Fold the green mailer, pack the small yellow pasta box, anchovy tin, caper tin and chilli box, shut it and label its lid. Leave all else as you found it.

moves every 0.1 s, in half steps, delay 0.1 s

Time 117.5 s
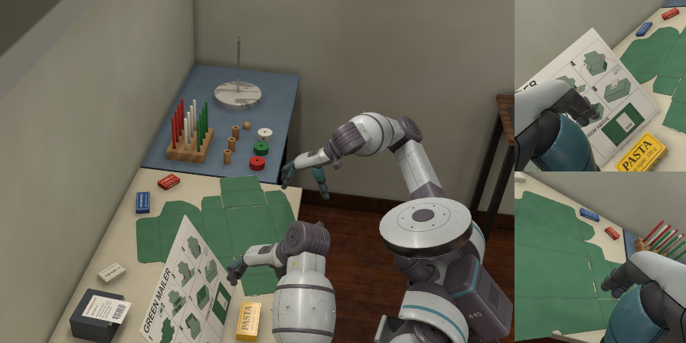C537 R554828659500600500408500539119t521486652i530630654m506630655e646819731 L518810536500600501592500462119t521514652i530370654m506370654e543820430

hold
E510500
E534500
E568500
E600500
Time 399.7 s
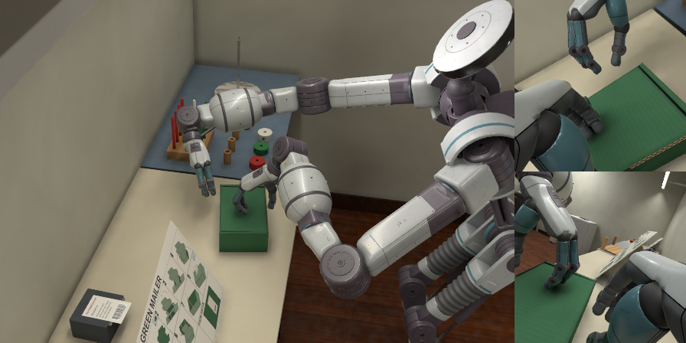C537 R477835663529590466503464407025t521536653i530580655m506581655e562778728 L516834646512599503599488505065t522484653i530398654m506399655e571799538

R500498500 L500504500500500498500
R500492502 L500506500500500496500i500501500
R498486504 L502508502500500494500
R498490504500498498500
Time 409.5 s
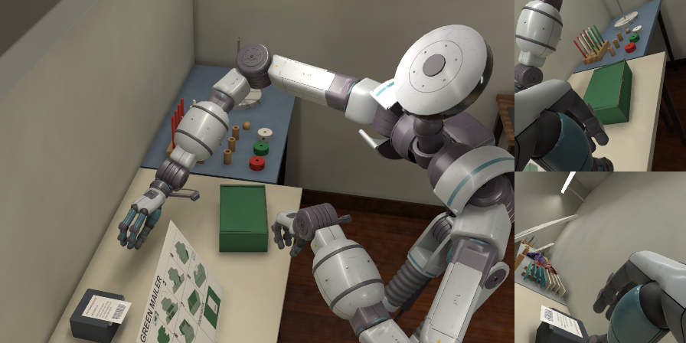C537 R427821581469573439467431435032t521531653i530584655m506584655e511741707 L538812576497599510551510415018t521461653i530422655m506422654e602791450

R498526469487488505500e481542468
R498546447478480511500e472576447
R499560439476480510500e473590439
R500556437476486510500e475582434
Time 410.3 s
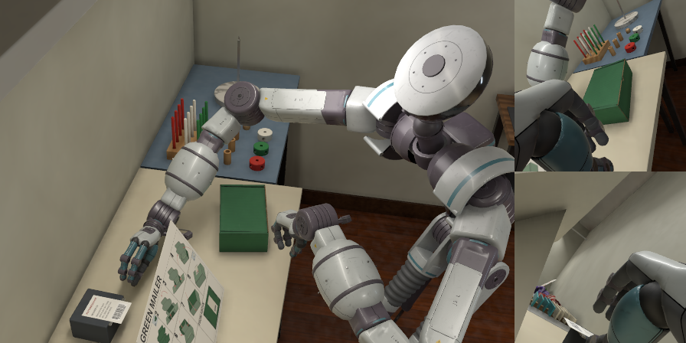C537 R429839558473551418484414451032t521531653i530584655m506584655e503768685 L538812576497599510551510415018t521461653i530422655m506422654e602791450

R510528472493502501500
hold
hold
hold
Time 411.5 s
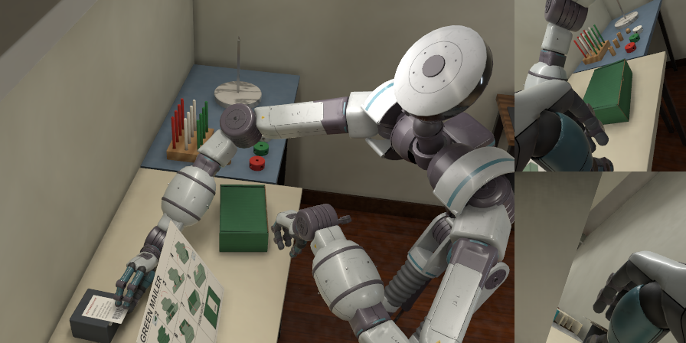C537 R428844543472548417484412454032t521531653i530584655m506584655e500775671 L538812576497599510551510415018t521461653i530422655m506422654e602792450

hold
hold
hold
Rt500502500i500497500m500498500
Rt500505500i500493500m500494500
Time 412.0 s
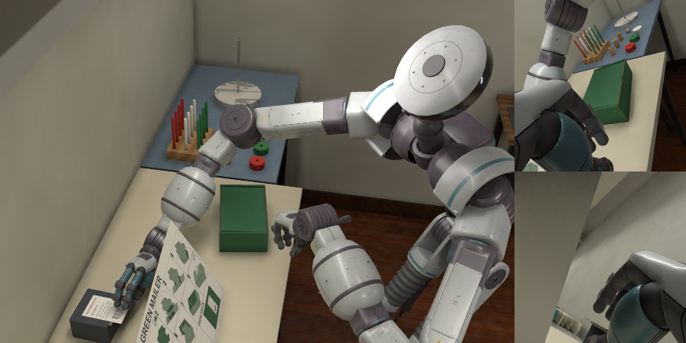C537 R427844543472548417484412454032t521532653i530584655m506584655e500775671 L538812576497599510551510415018t521461653i530422655m506422654e602792450

Rt500505500
Rt500505500i500493500m500494500
Rt500504500i500493500m500494500
Rt500504500i500493500m500494500
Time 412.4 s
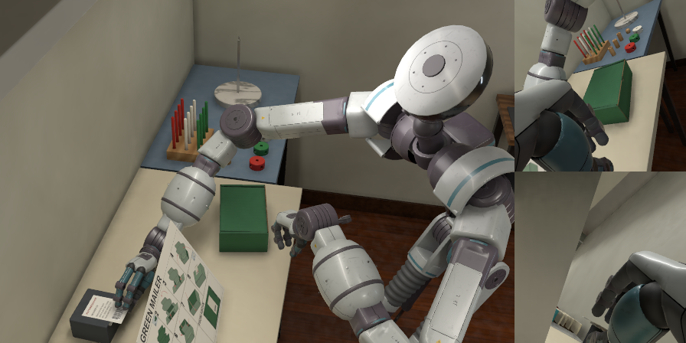C537 R427844543472548417484412454019t521537653i530576655m506577655e500775671 L538812576497599510551510415018t521461653i530422655m506422654e602792450

Rt500504500i500493499m500494499
Rt500504500i500493499m500494499
Rt500505500i500494500m500495500
Rt500505500m500495500
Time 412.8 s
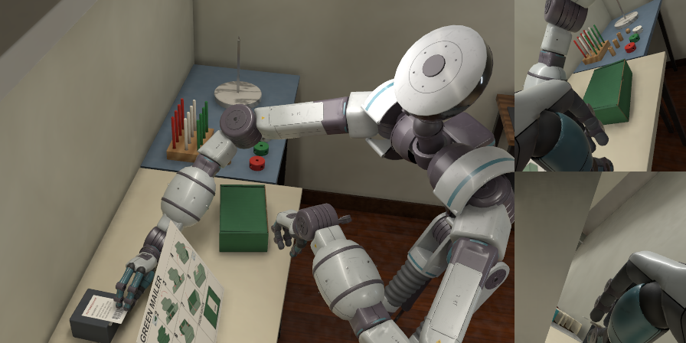C537 R427844543472548417484412454006t522542653i530568655m506570654e500775671 L538812576497599510551510415018t521461653i530422655m506422654e602792450

Rt500505500i500501500m500495500
Rt500505500m500499500
Rt500501499i500496499m500499499
Rt500505498i500492498m501497498
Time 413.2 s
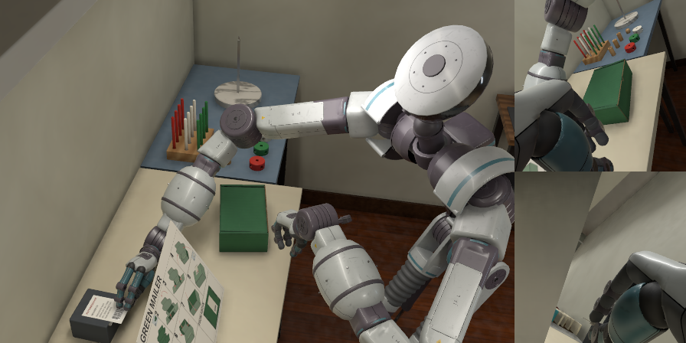C537 R428844543472548417485412454001t522547654i530568655m505568655e500775671 L538812576497599510551510415018t521461653i530422655m506422654e602792450

R499502497t501508497i500490497m501495498
Rt501510497i500491497
hold
R500500500499500497500m500496498
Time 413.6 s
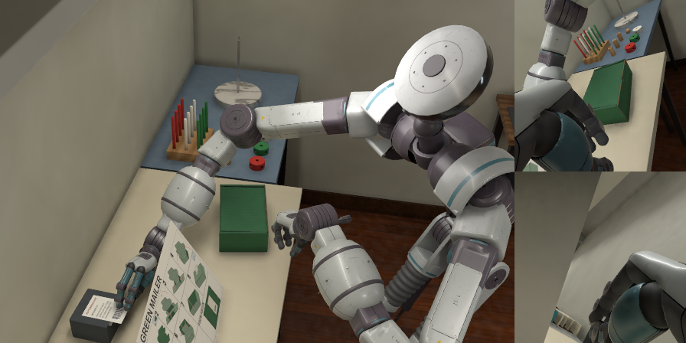C537 R427843543472548417485412454000t522548653i530565655m506567655e500775671 L538812576497599510551510415018t521461653i530422655m506422654e602792450

R500494500499500493500
R498486499497500486500i499492497
R497480501496500483500
R499484502
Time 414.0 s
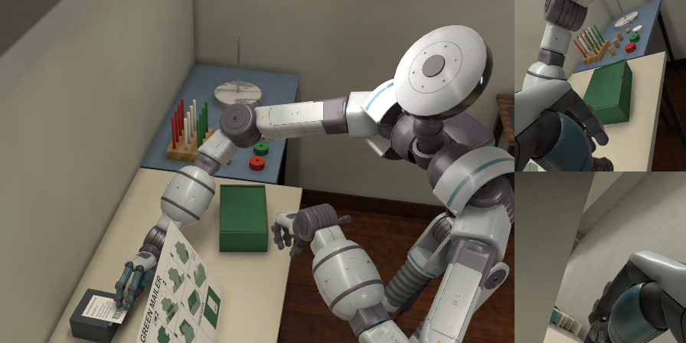C537 R427842542475549416478413456000t522548653i530564655m506566654e500773672 L538813576497599510551510415018t521461653i530422655m506422654e602792450

hold
R502500501501500498500
R499500502
hold
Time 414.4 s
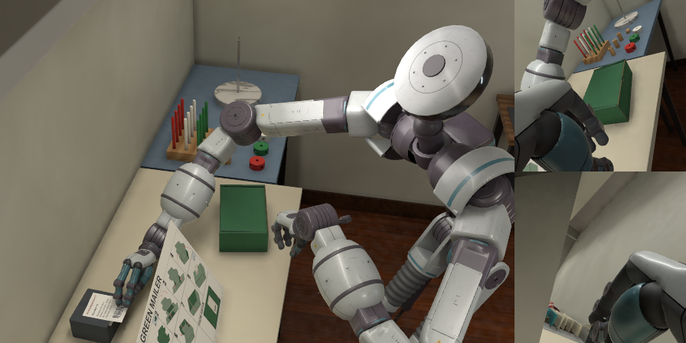C537 R427840543477549416475414456000t522548653i530564655m506566654e500773672 L538812576497599510551510415018t521461653i530422655m506422654e602792450

hold
hold
R493480501499500493500
R486460503496500483500e495470507
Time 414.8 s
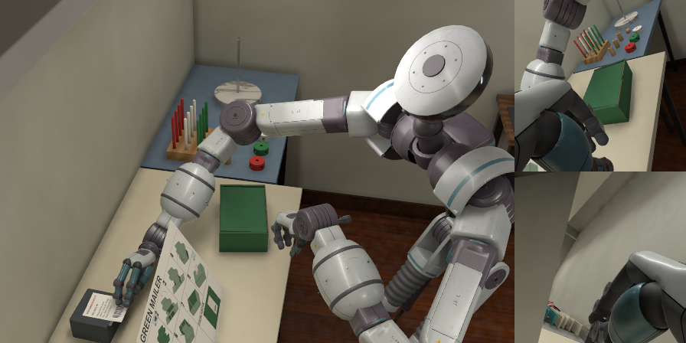C537 R427840543477549416475414456000t522548653i530564655m506566654e500772672 L538812576497599510551510415018t521461653i530422655m506422654e602792450

R481448503495500481500e493462506
R481454503496500483500e494466504
R479456504497498486500
R476456505498496490500
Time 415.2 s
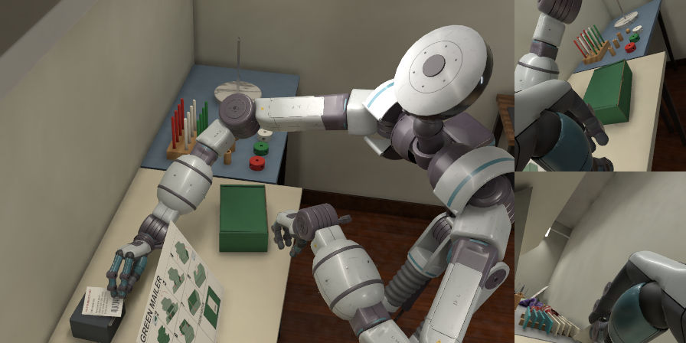C537 R423830543484549415464416459000t522548653i530564655m506566654e499765673 L538812576497599510551510415018t521461653i530422655m506422654e602792450

R472456506497496492500
R472458506497498492500
R470458505499498493500
R471462507498498495500
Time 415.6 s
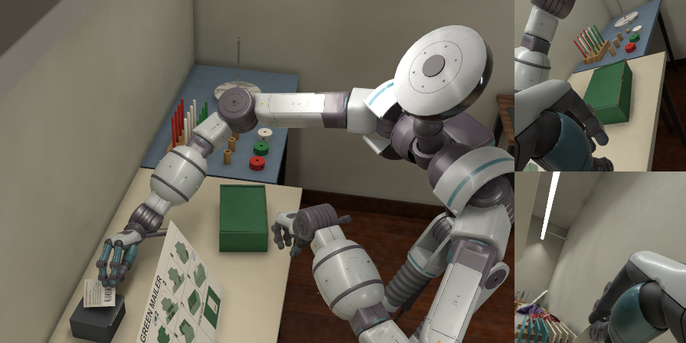C537 R418821545489548413460418459000t522548653i530564655m506566654e498760672 L538812576497599510551510415018t521461653i530422655m506422654e602792450

R481476503
R493494501e500490496
R500500500
hold
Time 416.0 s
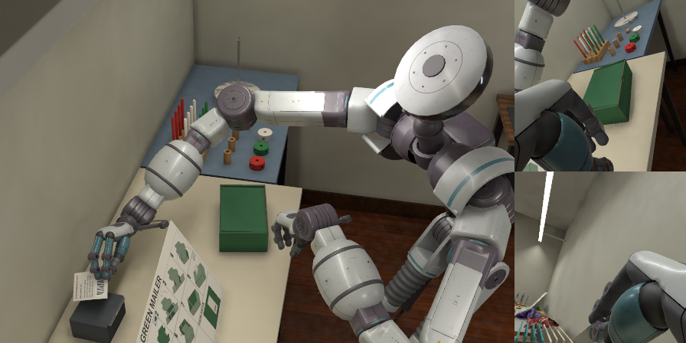C537 R415817545491548413459418460000t522548653i530564655m506566654e497757671 L538812576497599510551510415018t521461653i530422655m506422654e602791450

hold
hold
R502494531501500498500 L488502513
R506486563499502497500 L477506525
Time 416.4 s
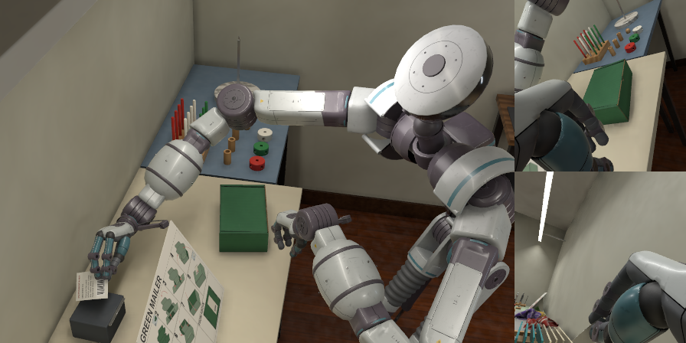C537 R415817545491548413458418460000t522548653i530564655m506566654e497757673 L538812576497599510551510415018t521461653i530422655m506422654e601792451

R508482586497502497500 L471506533
R513484590498502495500e520476571 L472506536
R516482597497502492500e524472577 L472506532498500499500
R521480602494502489500e532478585 L473506530
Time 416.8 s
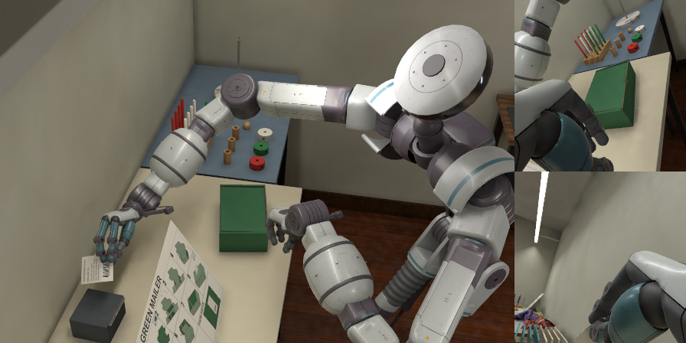C537 R417813563490547412455419462000t522548653i530564655m506566654e502752689 L532814583497599510551510415018t521461653i530422655m506422654e593794457

R525484608490504487500e538484587 L471508529
R526478610488504487500 L470506531499500502500
R530484610486504486500 L472506532
R536488606486504486500 L472506532
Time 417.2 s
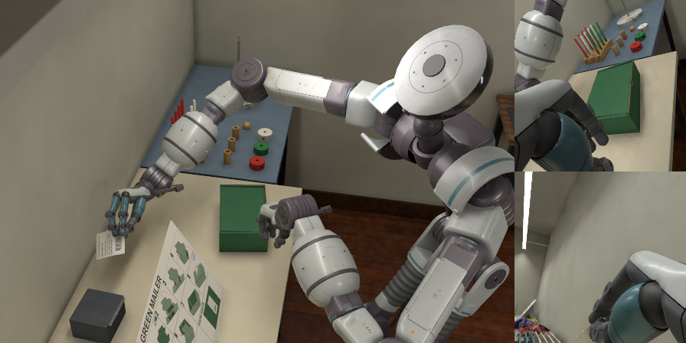C537 R422808586491542410447421469000t522548653i530564655m506566654e511750708 L526815589498600509551509415018t521461653i530422655m506422654e586795463

R540492597488504487500 L472506532
R542492587488504487500e558506576 L472506532
R547494580488504487500e561508573 L473506530498500499500
R553494576488504487500 L471508529
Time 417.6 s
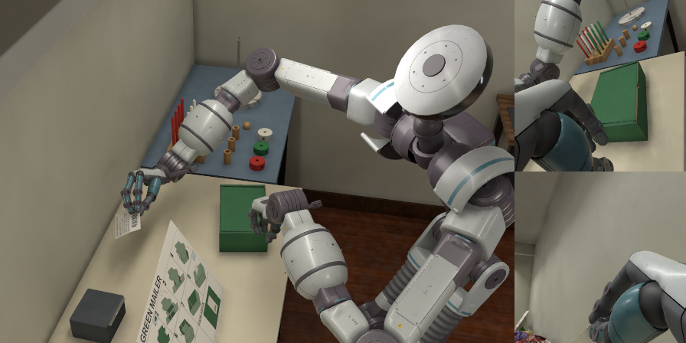C537 R431806606491535407438425478000t522548653i530564655m506566654e524751725 L520817596498600509551509415018t521461653i530422655m506422654e579796470

R558494574488504487500 L472506532
R564498572488504487500 L472506532499500502500
R567496569488504487500 L473506530
R569498568488504487500 L473506530
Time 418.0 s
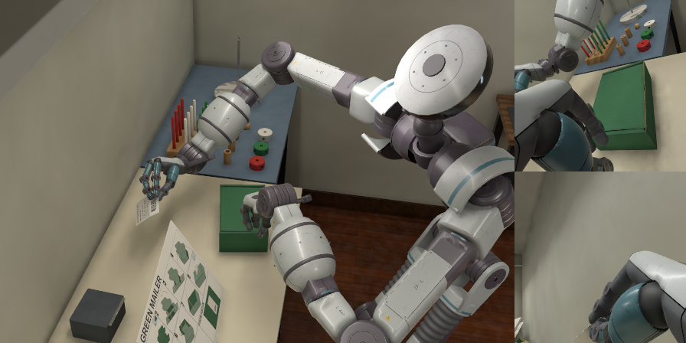C537 R443804621490528405430430487000t522548653i530564655m506566654e539751739 L514818602498600508551508414018t521461653i530422655m506422654e573797477

R571500568487504484500 L473506530
R573504569487504484500 L472506532500502500500
R578506573485506483500 L472506532e473494530
R586510574484506481500 L472506532
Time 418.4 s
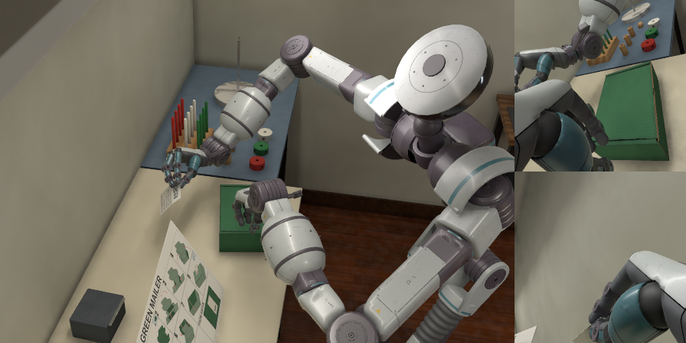C537 R459804636489521403422438496000t522548653i530564655m506566654e556750751 L508819609498600508550507414018t521461653i530422655m506422654e567797483

R591512574484506481500 L470506531499500502500
R592516570484506481500e592492538 L473506530
R594520565483506482500e590494533 L473506530e486502518
R595522559485506485500e584492528 L473508528498500499500e481496531
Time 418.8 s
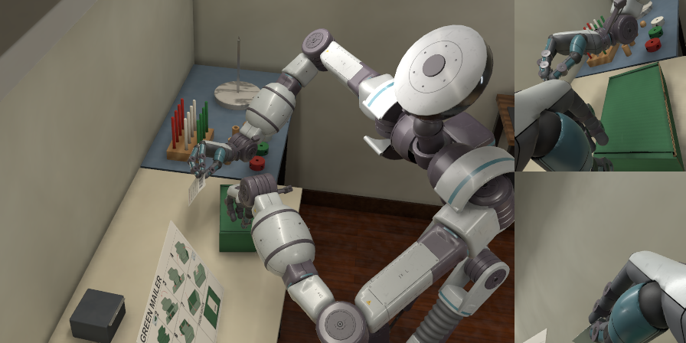C537 R478806651485512402414450507000t522548653i530564655m506566654e576748759 L502821615498600507550507414018t521461653i530422655m506422654e563797490

R585520546486504488500e560482518 L482502518e486492523
R577526534489502489500e537476511
R565526520492500492500e514478503
R557524513493500495500e502480501 L499498497
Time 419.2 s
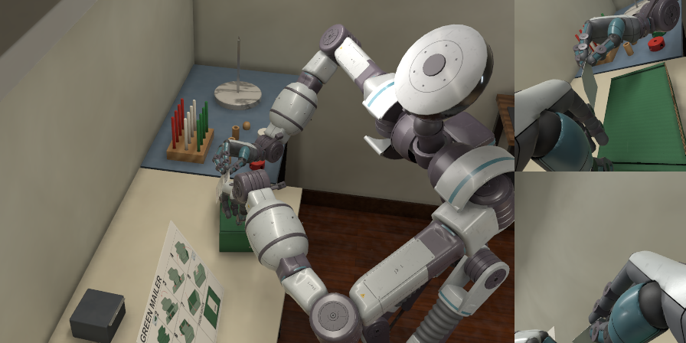C537 R495810661482504402410459515000t522548653i530564655m506566654e586744762 L499821618498600506550506414018t521461653i530422655m506422654e561795493

R534518506
R510506502
R500502500500498500500
hold
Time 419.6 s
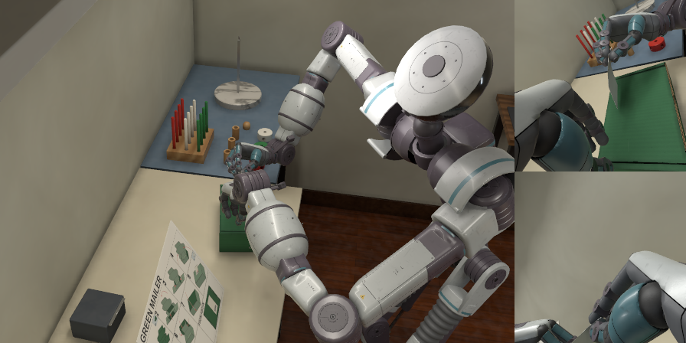C537 R501813662482502402409461516000t522548653i530564655m506566654e586743762 L499821618498600507550507414018t521461653i530422655m506422654e561796493

R498502499501500503500 L499500502
R493508497502500516500t502508497e464504492 L498502510
R487516495505500530500e438518483 L496506520
R487522495506500533500 L494508526
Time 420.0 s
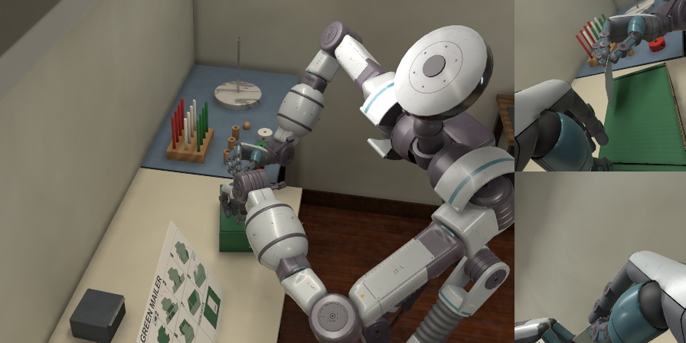C537 R501813662482502402413454515000t522548652i530564655m506566654e579744760 L499821620498600507550507414018t521461653i530422655m506422654e560796495

R491520496505500530500 L494510526
R496518498502500520500 L496506524
R501518498501500513500 L500506526
R510516498 L498506525
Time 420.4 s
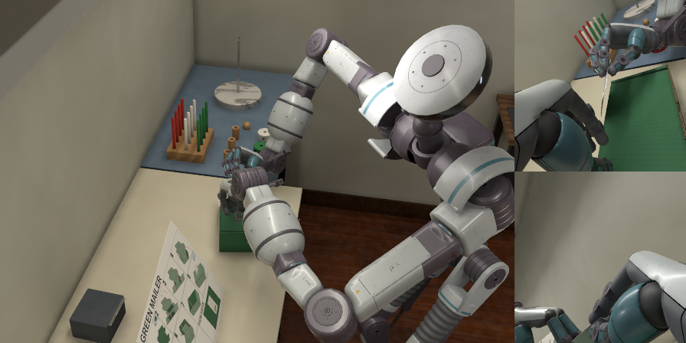C537 R499818661482501402423438514000t522548652i530564655m506566654e571748757 L497823625498600506550506414018t521461653i530422655m506422654e558797499

R518516499500500500500 L496508524
R528518501500500496500 L496506526
R534520501499500491500 L496506524
R536524502497502481500 L496506524
